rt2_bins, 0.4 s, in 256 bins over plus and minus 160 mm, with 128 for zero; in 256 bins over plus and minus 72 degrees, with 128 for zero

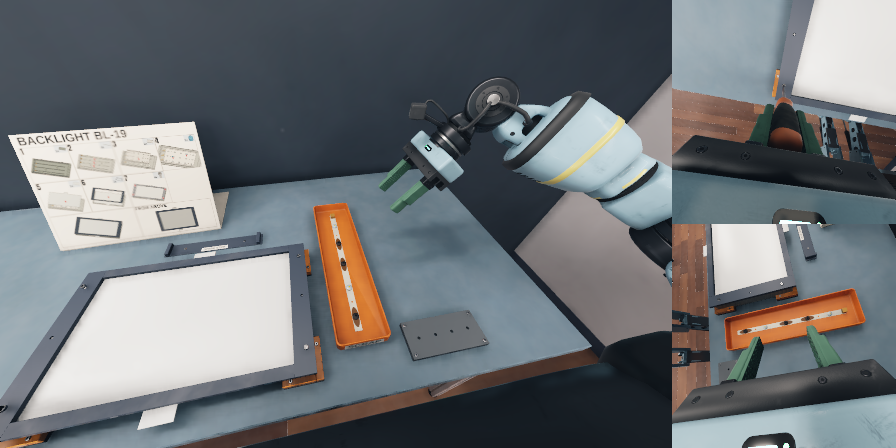R 521 -190 214, 1 65 -76, 100 0 1, 62. L 312 482 196, 1 -1 -100, -2 -100 1, 29. Base. Head -10 45. Camera 181 -15 493, 70 -13 -70, -18 -98 0

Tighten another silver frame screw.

0 128 128 128 128 128 128 112 129 129 128 129 128 41 254 128 128 128 128 128
